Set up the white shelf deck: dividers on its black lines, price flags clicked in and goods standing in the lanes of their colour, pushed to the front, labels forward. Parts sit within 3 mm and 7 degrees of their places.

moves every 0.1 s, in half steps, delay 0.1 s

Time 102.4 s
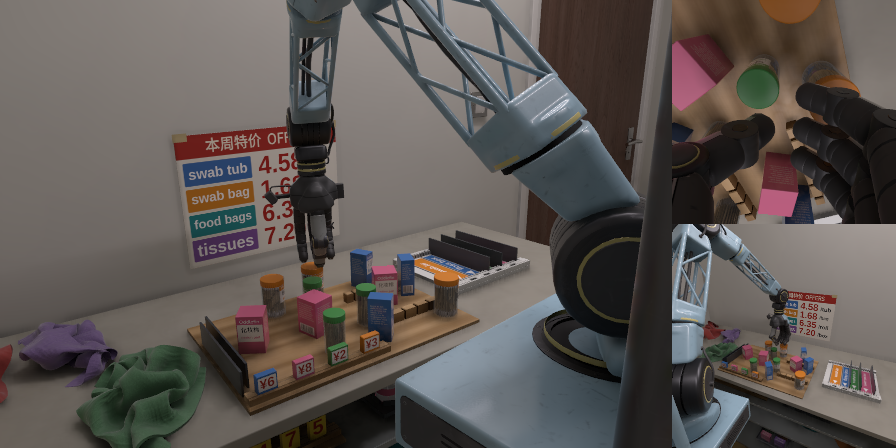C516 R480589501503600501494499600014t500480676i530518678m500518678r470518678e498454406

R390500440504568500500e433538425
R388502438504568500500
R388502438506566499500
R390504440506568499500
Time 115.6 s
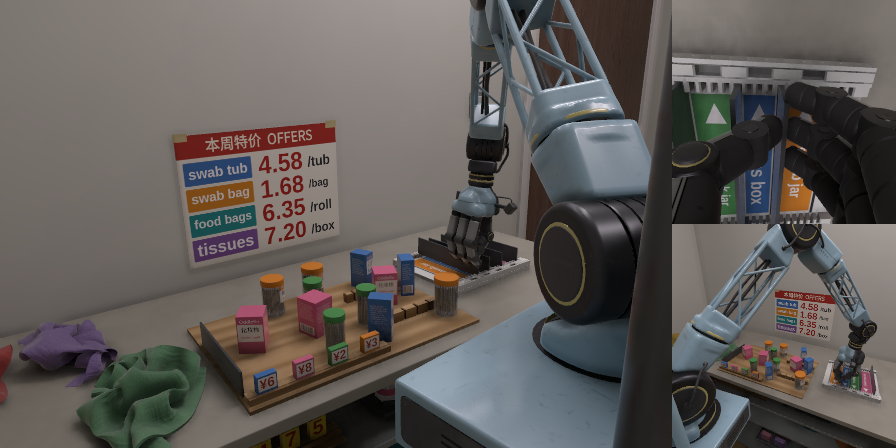C516 R579607540490599494419488442000t500488676i530510678m500509679r470509678e567458463

R498508502498500498500e491510509
R500508500498500498500e497508508
R500506500
hold
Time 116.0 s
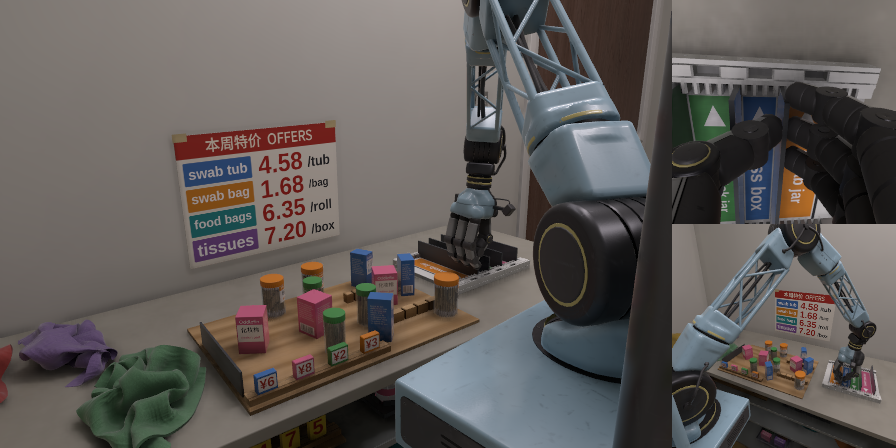C516 R579608541491599493419488442000t500488676i530510678m500509679r470509678e565459465

hold
Rt500511495i500494497m500492497r500494498
R500500500t500499500i500499500m500499500r500499500
Ri500501500m500501500r500501500
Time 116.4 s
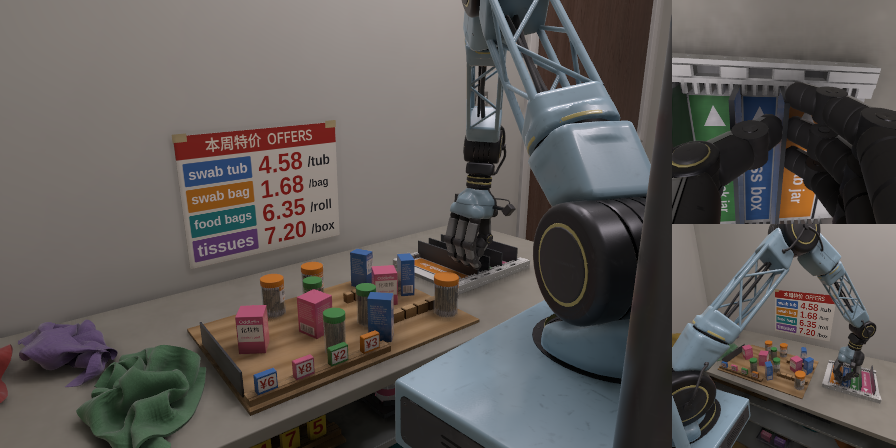C516 R579608541491599493419488442000t500487676i530510678m500510679r470509678e565459465

R500498500
Rt500500499i500501500m500501500r500501500
R500496498t500499500i500501500m500501500r500501500
R498494498t500495499i500505499m500505499r500505499
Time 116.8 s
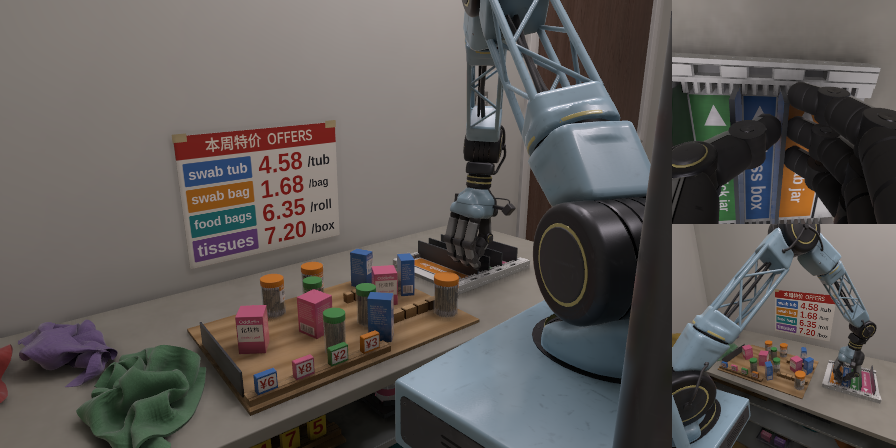C516 R579608541491599493419488442002t500486676i530512678m500511679r470511679e565459464

R496488498t500493500i500507500m500508499r500507500
R496470496i500506500m500506499r500506500
R493450493500504500500t500497500i500503500
R473434477498518498500
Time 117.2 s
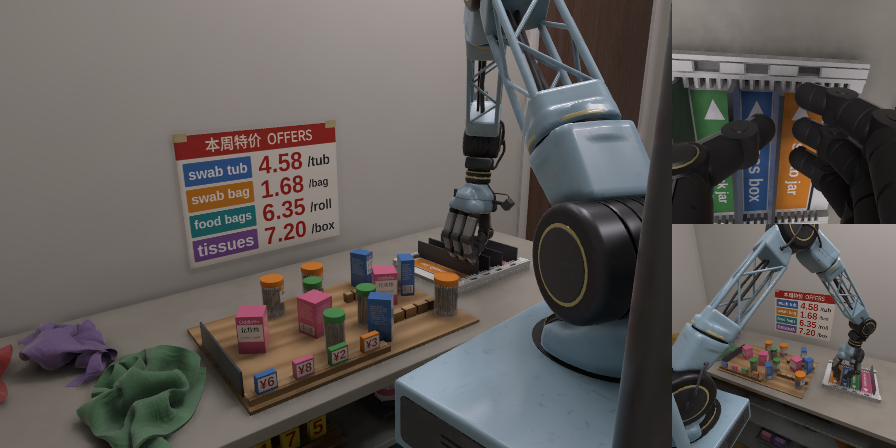C516 R578602540491599493419488443015t500480676i530518678m500518678r470517678e565456461

R447430458498536496500
R423446440497550494500
R414466431495560493500e433460429
R412484432495562493500e432470435
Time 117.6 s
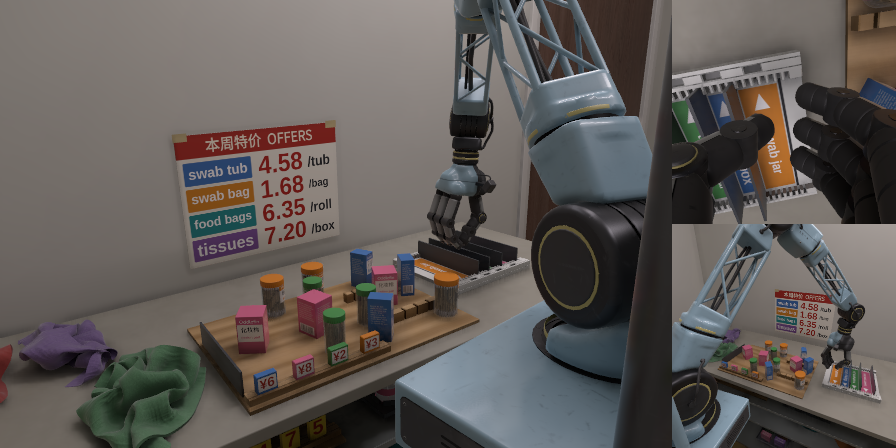C516 R564590529492600494404491474015t500480675i530517678m500518678r470517678e555446446

R412492432495560494500e441476438
R418496433497558494500
R420498435497556494500
R418500437498556496500
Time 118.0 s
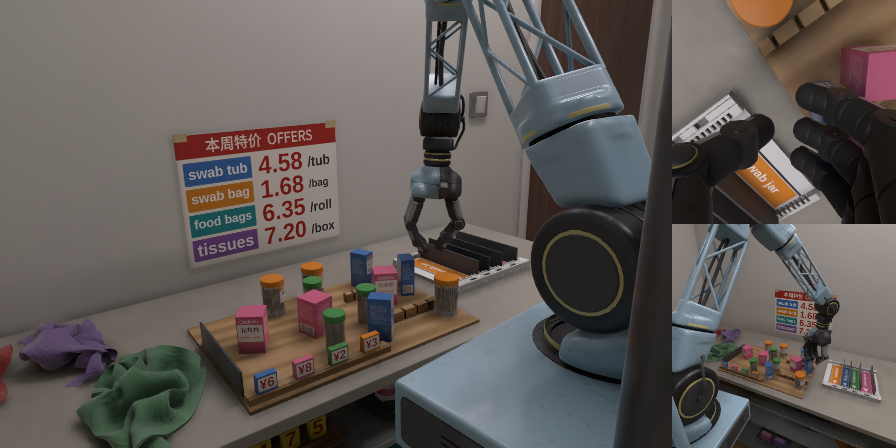C516 R546589514495600496402496517015t500480675i530518678m500518678r470517678e543441433

R420498437498556496500
R422500438498554496500
R422500438500554496500e455490445
R425500440500552496500e455494445
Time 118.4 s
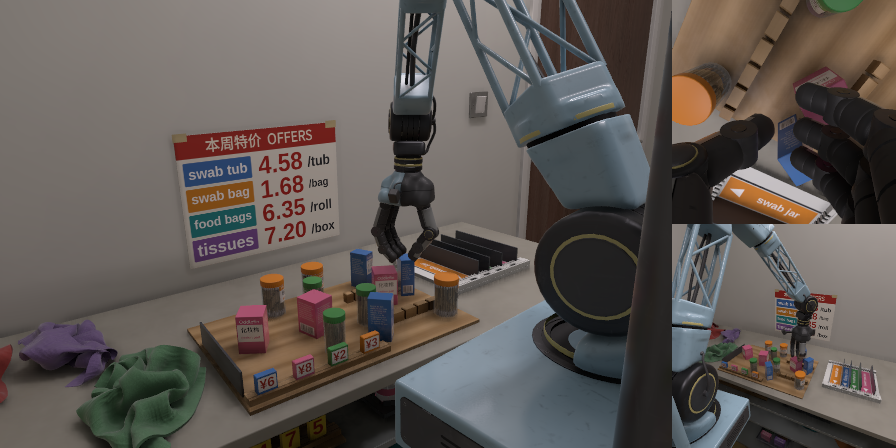C516 R530589501497600497416499555015t500480675i530518678m500518678r470517678e535438421

R424500438500552496500e459494444
R425500440500552496500e464496446
R427500440500552498500e466498446
R425500442500552498500
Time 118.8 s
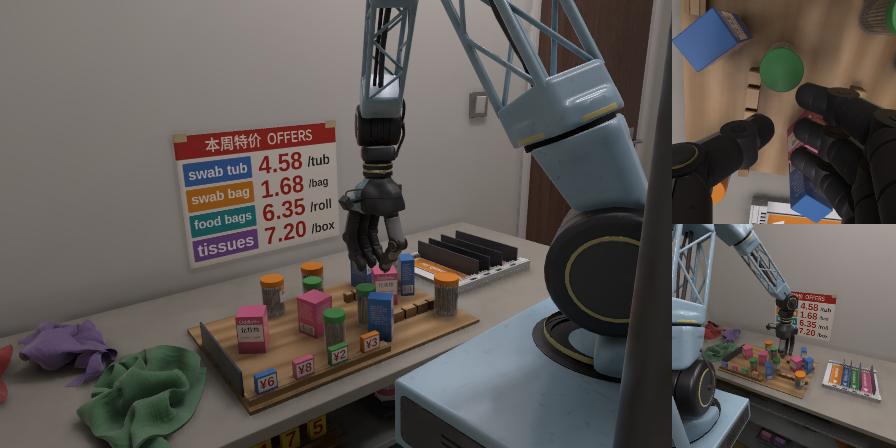C516 R514589488499600499443501582015t500480675i530518678m500518678r470517678e527437409

R427500442500552498500
R427500442502550498500
R429500442502550498500
R427498442502552498500
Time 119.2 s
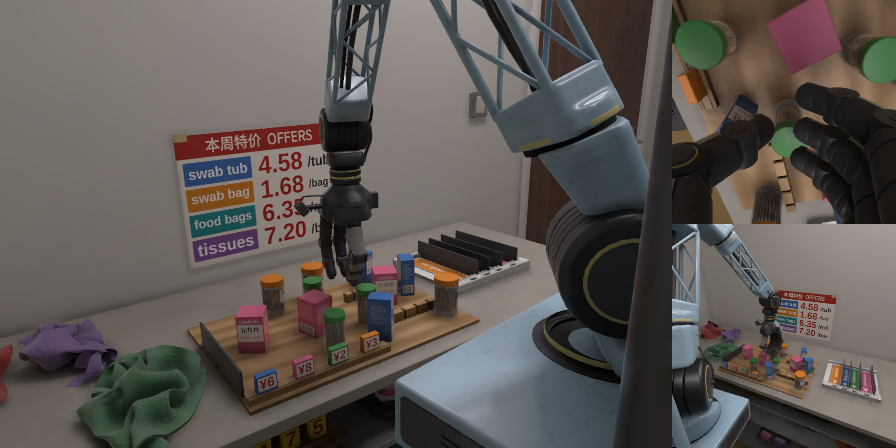C516 R498589476501600500477500597015t500480675i530518678m500518678r470517678e520438397

R425500440502552498500e457512439
R422500438502554498500e454516433
R422500438502554498500e456520433
R422500436502556500500e458524428
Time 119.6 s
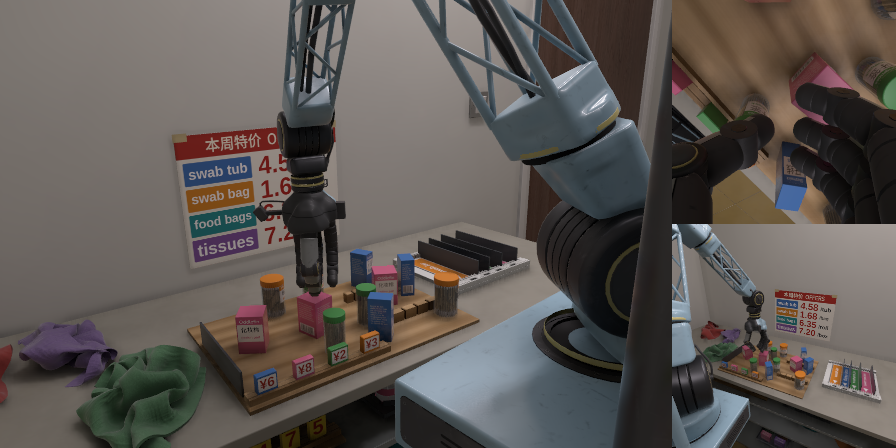C516 R482589463503600501517498599015t500480675i530518678m500518678r470517678e510441383

R420500435502558500500
R414502431504560500500
R409504428504564498500
R409506426504564500500
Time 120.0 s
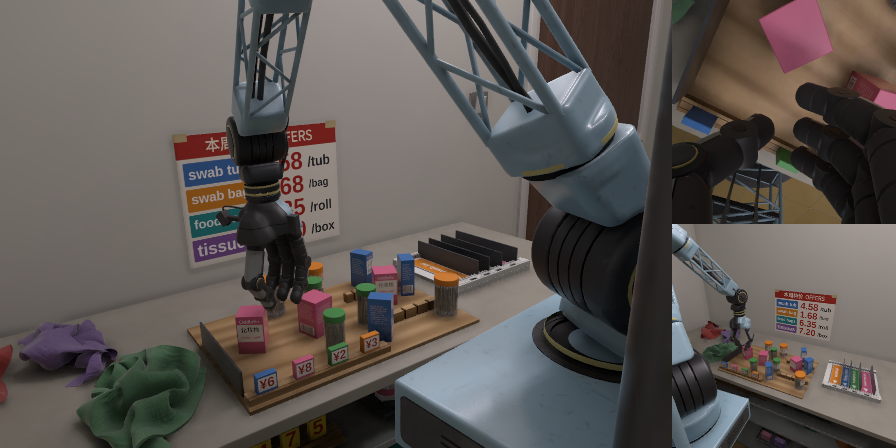C516 R464589449505600502558495581015t500480675i530518678m500518678r470517678e501448366

R413510429504560500500e454552415
R431514443504548500500e458550428
R453520463502532500500
R476518481502518502500
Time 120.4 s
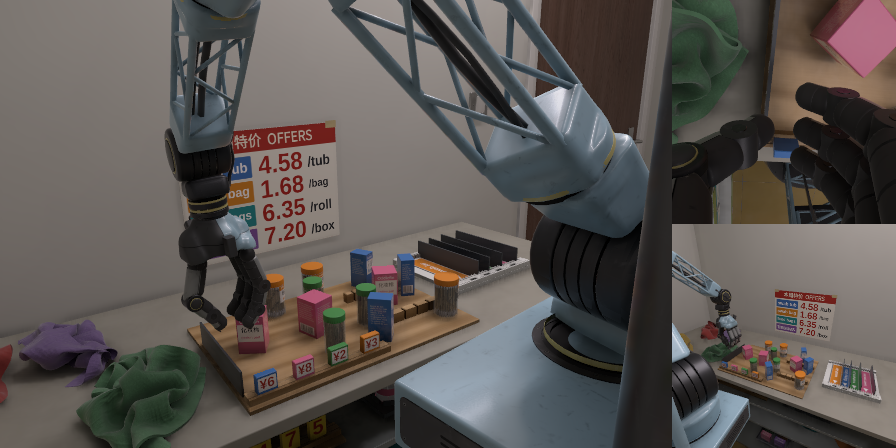C516 R449592437508600504583492556015t500480675i530518678m500518678r470517678e492458351

R491510493500508502500
hold
hold
hold
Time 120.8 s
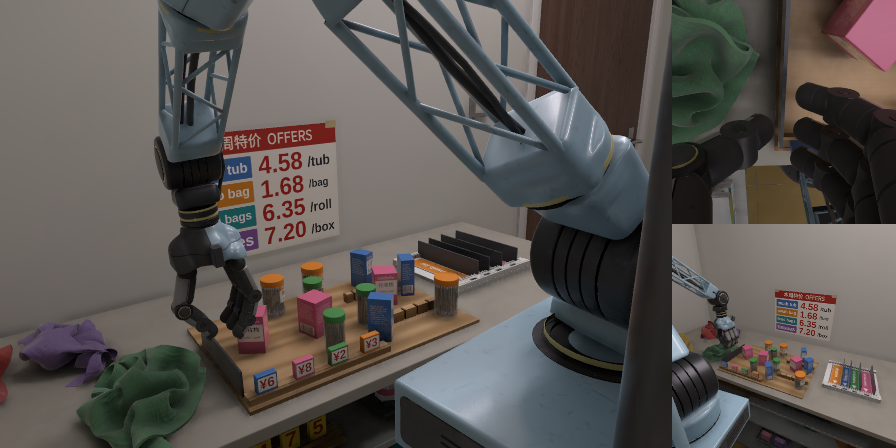C516 R448593436507600504585492553015t500480675i530518678m500518678r470517678e491459350

hold
R500524502
R502548502
R502562502
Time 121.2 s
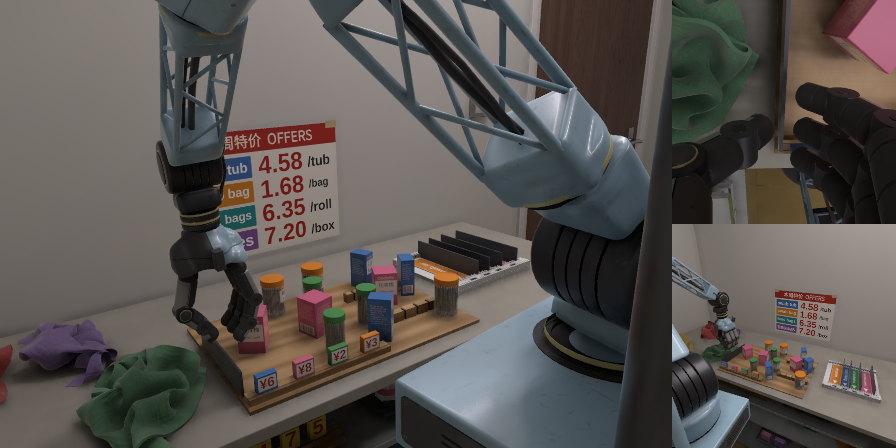C516 R448598436507600504585492553015t500480675i530518678m500518678r470517678e488461351

R502560500
R502550500
R500534502
R502516502
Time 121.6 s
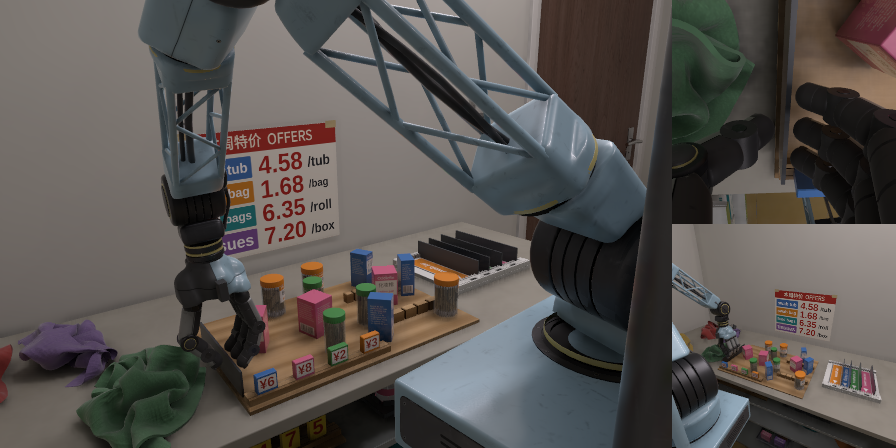C516 R448609436507600504584492553015t500480675i530518678m500518678r470517678e483466354

R502504500
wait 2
Rt500501500i500499500m500498500r500498499
Rt500504500i500496500m500495500r500494499
Rr500495500
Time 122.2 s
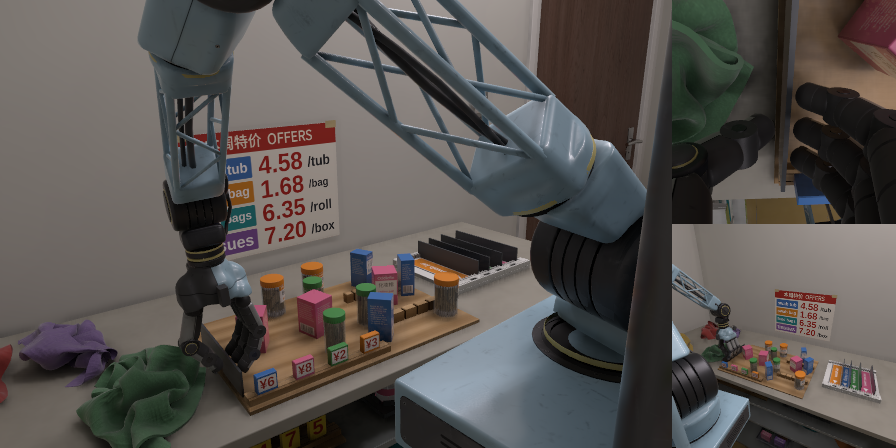C516 R449609436507600504584492553014t500480675i530517678m500517678r470517678e483466354

Rt500504500i500496500m500495500r500496500
Rt500504500i500496500m500495500r500496500
Rt500504500i500496500m500495500r500495500
Rt500504500i500496500m500495500
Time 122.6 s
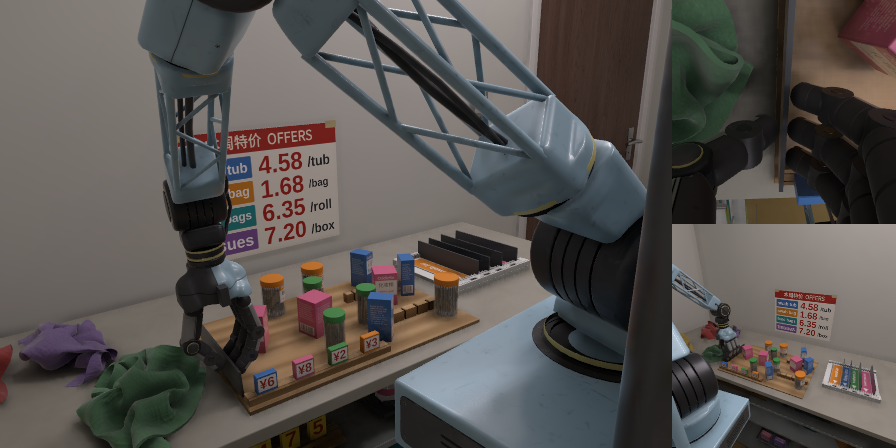C516 R449609436507600504584492553003t500485675i530513678m500511678r470511678e483466354

Rt500499500i500496500m500496500r500499500
Ri500496500m500500499r500501500
Rt500509497i500497499m500495498r500495498
Rt500518492i500494497m500492496r500491496
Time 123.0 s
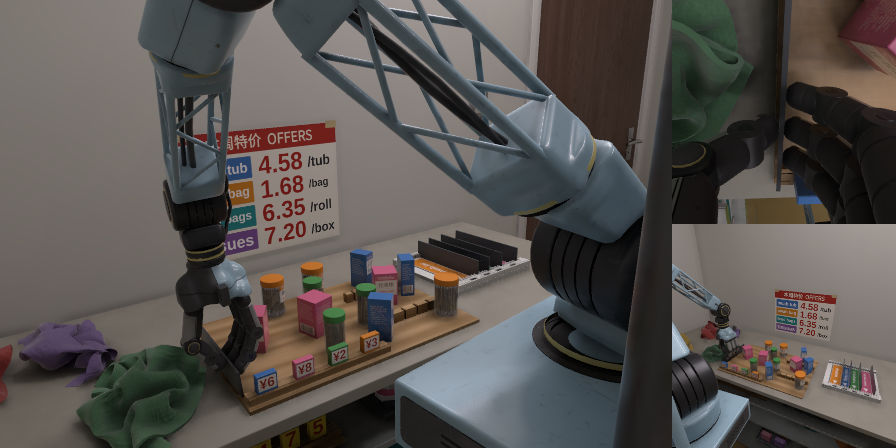C516 R449609436507600504584492553002t500484676i530509678m500509678r470510678e483466354

Rt500525488i500492495m500488495r500487494
R500496500t500522489i500490495
R500474502i500489495m500487495e509492489
R504448504500496500500r500488495
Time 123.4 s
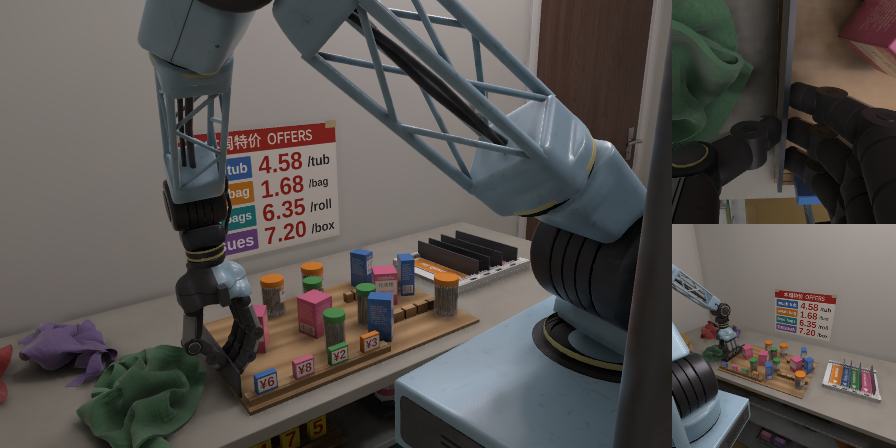C516 R449609436507600504584492553000t500488675i530510677m500509678r470509677e484465353

R520418516500484500500
R538402534498470500500
R559410556496454500500
R575432572494440499500
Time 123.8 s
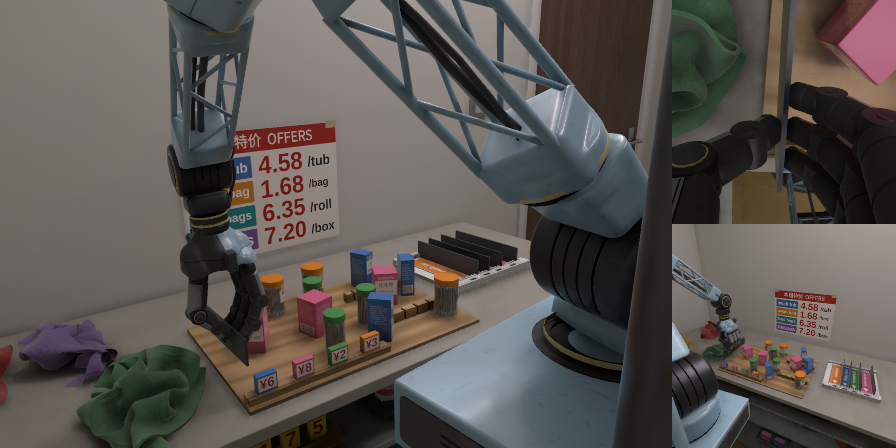C516 R454591441506600504575493566000t500488675i530509677m500509678r470508678e497452358

R584458581494430499500e560446584
R586476583496428500500e554456584
R583488577496432500500e550466581
R577496572496436500500e543474576
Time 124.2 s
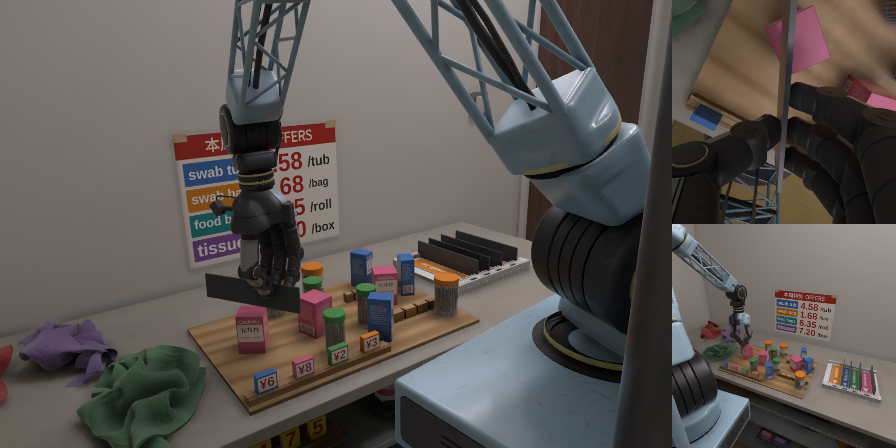C516 R471583457504600502534497594000t500488675i530509677m500509678r470508678e509442376

R572500568498440500500
R570498566498442500500
R570498564498442502500
R568500565498444502500
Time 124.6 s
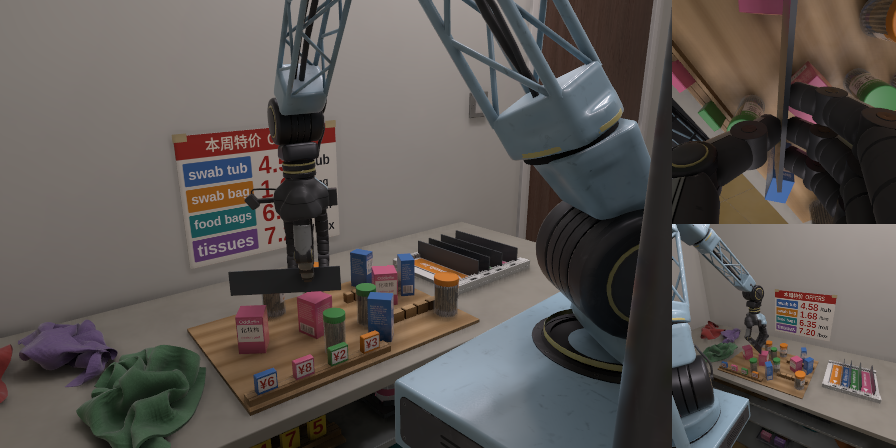C516 R487583472502600501490500599000t500488675i530509677m500509678r470508678e518438391

R568500565498444502500
R568500565498444502500e526496555
R570500564500444502500
R568498563500444502500
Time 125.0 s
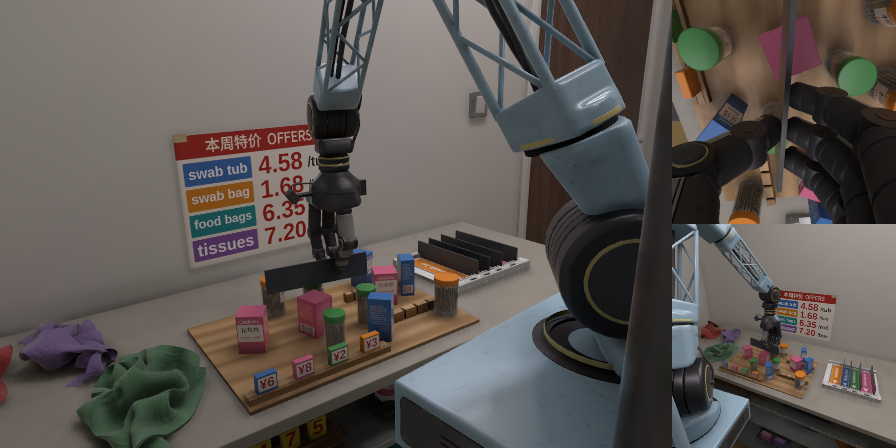C516 R501583485500600499451501587000t500488675i530509677m500509678r470508678e524437404

R568498563500442502500
R570500564500442502500
R570500564500444502500
R568500565500444502500
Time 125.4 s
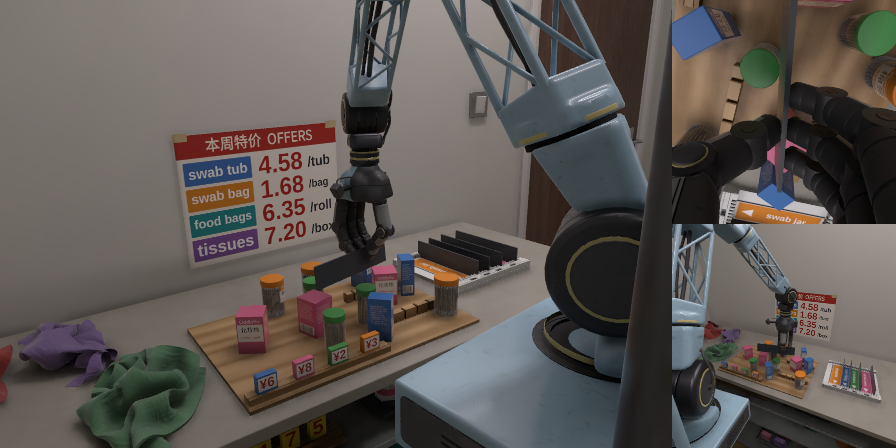C516 R515583499499600499419500559000t500488675i530509677m500509678r470508678e531438416

R570500564500442504500e528510553
R572500564500442504500
R572500566500440504500
R572502568502440504500
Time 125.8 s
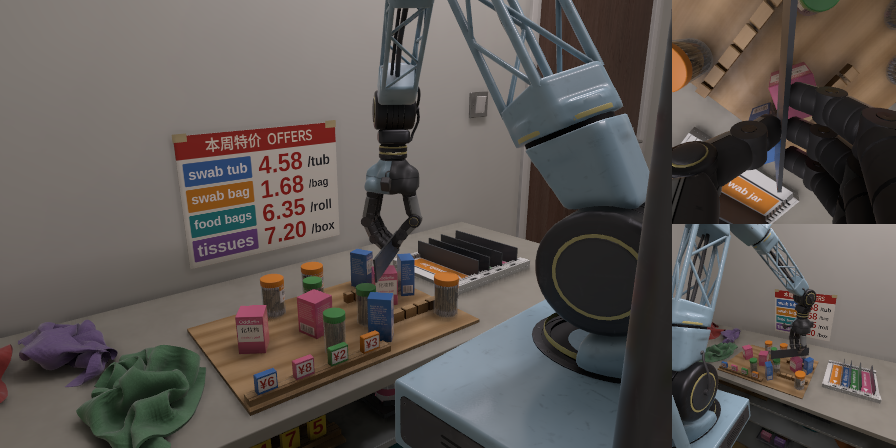C516 R530583513497600497402497520000t500488675i530509677m500509678r470508678e538440428

R574506568502438504500
R576510570502438504500
R576516570502438504500e538528568
R572530568502440504500
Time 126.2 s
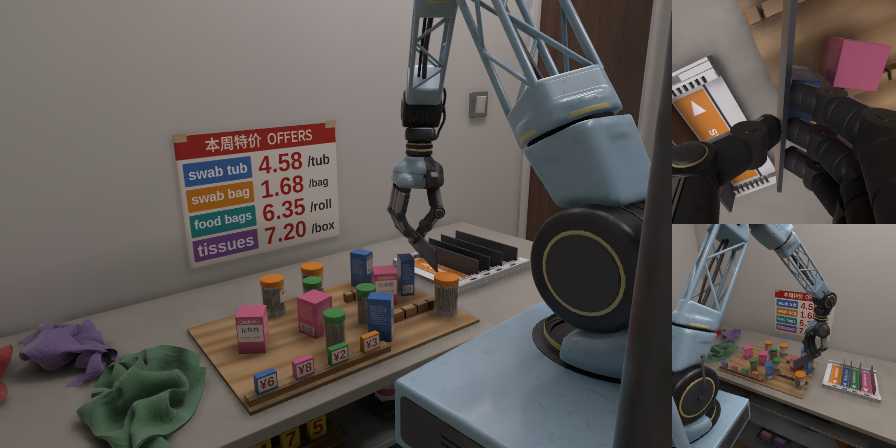C516 R546585528495600496403494475000t500488675i530509677m500509678r470508678e547445442

R561542559502446504500
R541546538502466502500
R520540516502484502500
R502524502
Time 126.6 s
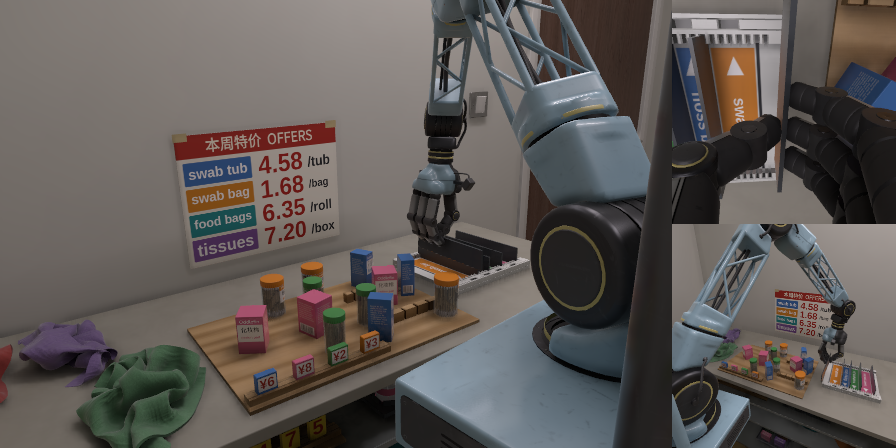C516 R557594538494600494417492445000t500488675i530509677m500509678r470508678e553451453

hold
R500500500
hold
R498500504
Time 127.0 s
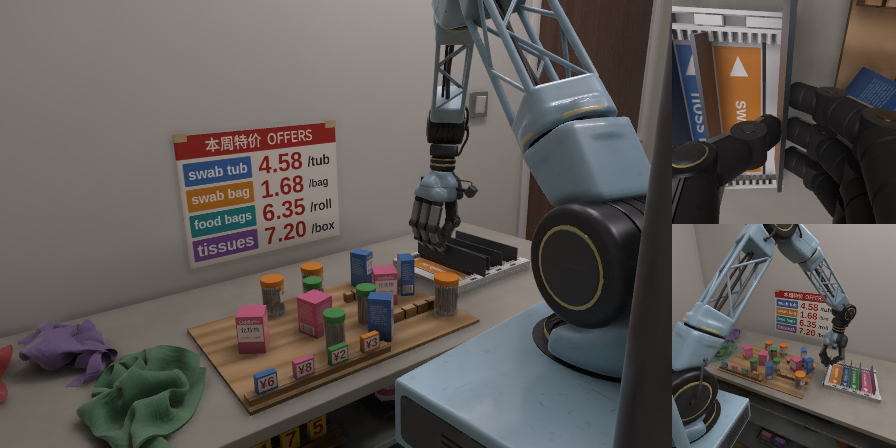C516 R557596538493600495417492444000t500488675i530509677m500509678r470508678e553452454

R492502517
R484504536500498502500
R475508561501498506500
R468512576501498506500e493544547
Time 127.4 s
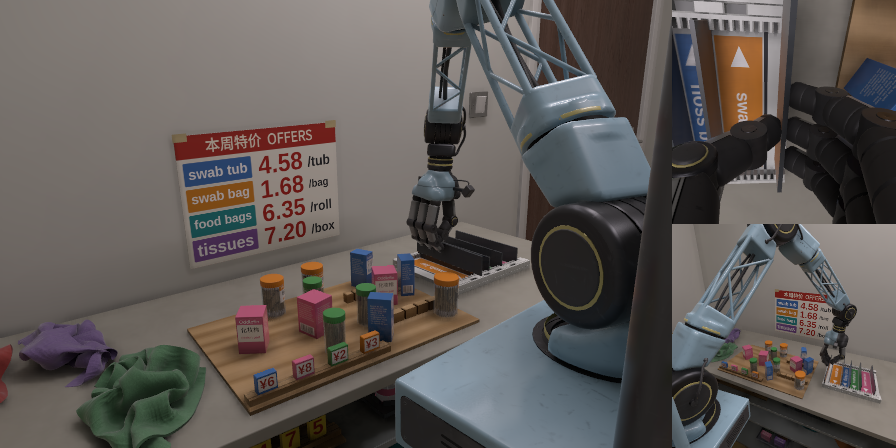C516 R555596544493600495418491444000t500488675i530509677m500509678r470508678e553456459

R468518574503498506500e489548548
R475524559502498504500
R488528532502498504500
R497528510
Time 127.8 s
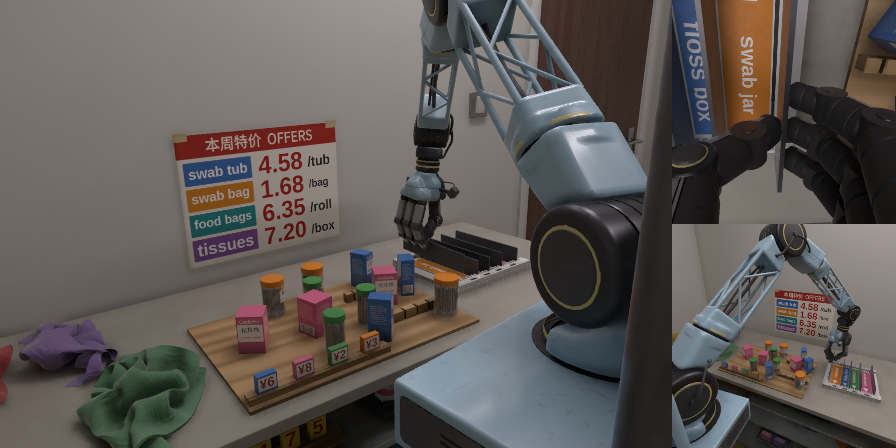C516 R549601558489599495419489442000t500488675i530509677m500509678r470508678e551465467

R500516500
hold
hold
hold
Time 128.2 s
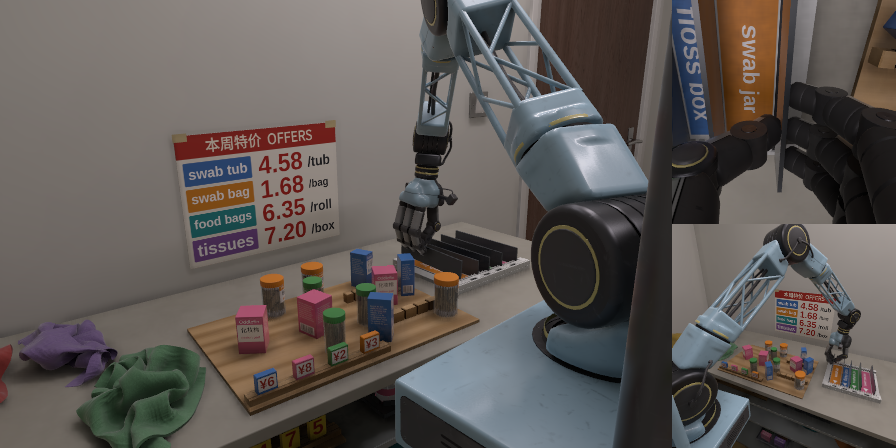C516 R549604558488599496419488442000t500488675i530509677m500509678r470508678e552465468

R500502500
R500506500
R502508498500502500500
R504508496
R504506496498500500500
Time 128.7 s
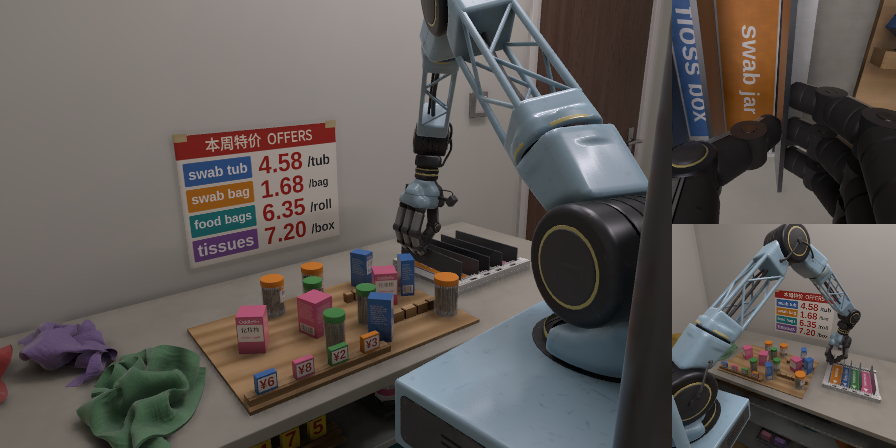C516 R549605558488599497419488443000t500488675i530509677m500509678r470508678e552466469

R500506498498500498500
R498506502498500498500
R498506502498500498500
R500506502496500498500
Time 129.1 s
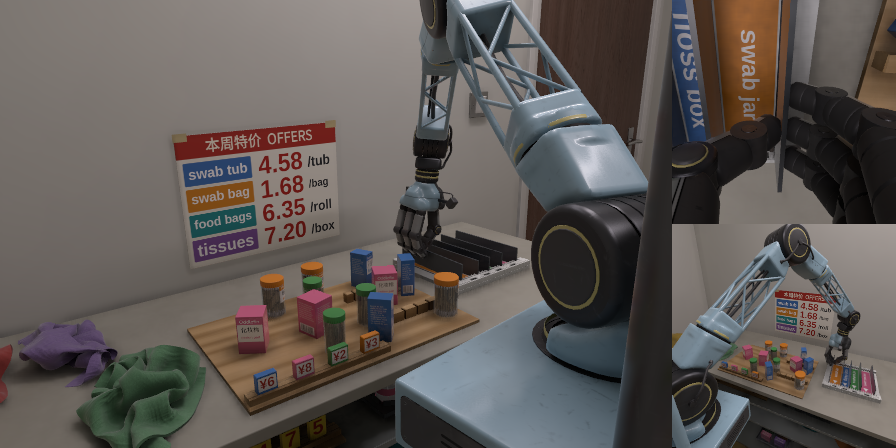C516 R549606558489599495419488443000t500488675i530509677m500509678r470509678e551467470

R498508502
R498510500498500498500
R500510500
R500506500
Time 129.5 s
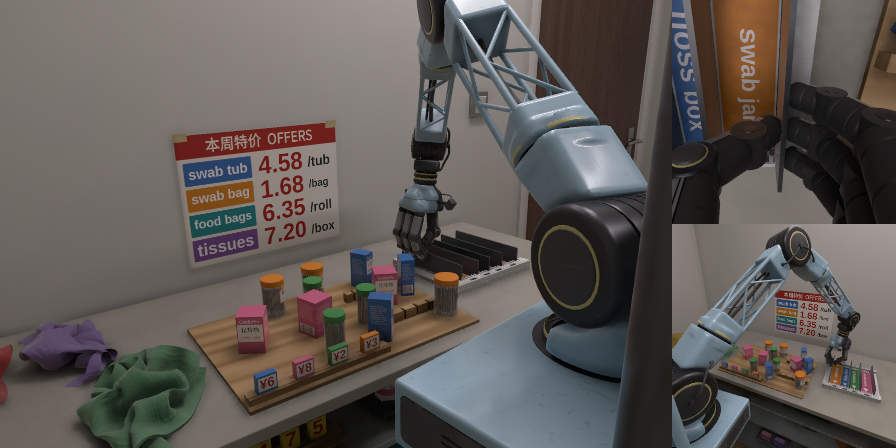C516 R549608558490599493419488443000t500488675i530509677m500509678r470508678e550469471

hold
hold
Rt500515493i500491496m500490496r500492497
Rt500504498i500497499m500497499r500498499
R500498500t500499500i500501500m500501500r500501500
